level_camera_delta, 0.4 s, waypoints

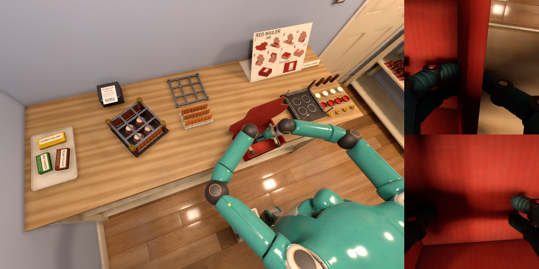R 426 954 415, -10 98 16, -92 -3 -40, 82, tips 0 -50 145, 12 49 146, -12 49 147. L 294 941 351, 11 99 7, -91 13 -40, 19, tips 0 17 143, 12 -19 145, -12 -19 145. Base. Camera 974, 8 91 40, 100 -8 0

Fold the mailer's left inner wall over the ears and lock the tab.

R503508500500500497497t500501500i500494501m500500500 L500502500506500486481t500479491i500521492m500522491 B500500500
